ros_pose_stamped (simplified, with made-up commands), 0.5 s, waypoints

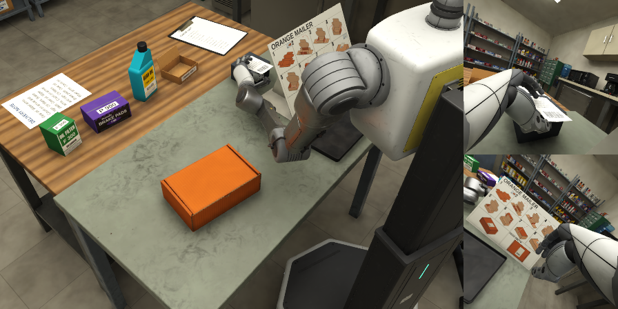R 459 -394 245, 19 8 -98, 89 40 21, 30, tips 15 28 134, 25 74 136, 6 74 135, -11 74 131. L 752 8 87, 47 -79 -39, -86 -30 -41, 59, tips 12 -13 134, 26 -89 135, 7 -89 135, -10 -43 71. Base. Camera -445 752 1087, 60 -32 -73, -48 -88 -1
right_pose: {position: {x: 0.4587, y: -0.3943, z: 0.2453}, orientation: {x: 0.540, y: 0.835, z: 0.087, w: 0.058}}
right_gripper: {position: 0.0297}
right_thumb: {thumb_x: 0.0148, thumb_y: 0.0278, thumb_z: 0.1344}
right_index: {index_x: 0.0245, index_y: 0.0736, index_z: 0.1358}
right_middle: {middle_x: 0.0062, middle_y: 0.0739, middle_z: 0.1353}
right_ring: {ring_x: -0.0112, ring_y: 0.0741, ring_z: 0.1313}
left_pose: {position: {x: 0.7517, y: 0.0077, z: 0.0869}, orientation: {x: 0.611, y: -0.569, z: 0.528, w: 0.156}}
left_gripper: {position: 0.0593}
left_thumb: {thumb_x: 0.0124, thumb_y: -0.0131, thumb_z: 0.1343}
left_index: {index_x: 0.0258, index_y: -0.0886, index_z: 0.1353}
left_middle: {middle_x: 0.0065, middle_y: -0.0888, middle_z: 0.1352}
left_ring: {ring_x: -0.0103, ring_y: -0.0433, ring_z: 0.0714}
base: {forward: 0.0000, left: 0.0000, turn_left: 0.000}

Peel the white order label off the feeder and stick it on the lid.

right_pose: {position: {x: 0.4587, y: -0.3943, z: 0.2452}, orientation: {x: 0.540, y: 0.835, z: 0.087, w: 0.058}}
right_thumb: {thumb_x: 0.0146, thumb_y: 0.0277, thumb_z: 0.1339}
right_index: {index_x: 0.0246, index_y: 0.0735, index_z: 0.1358}
right_middle: {middle_x: 0.0062, middle_y: 0.0737, middle_z: 0.1356}
left_pose: {position: {x: 0.7534, y: 0.0088, z: 0.0943}, orientation: {x: 0.607, y: -0.570, z: 0.530, w: 0.159}}
left_gripper: {position: 0.0594}
left_thumb: {thumb_x: 0.0128, thumb_y: -0.0127, thumb_z: 0.1344}
left_index: {index_x: 0.0258, index_y: -0.0888, index_z: 0.1353}
left_middle: {middle_x: 0.0065, middle_y: -0.0890, middle_z: 0.1352}
left_ring: {ring_x: -0.0106, ring_y: -0.0432, ring_z: 0.0719}
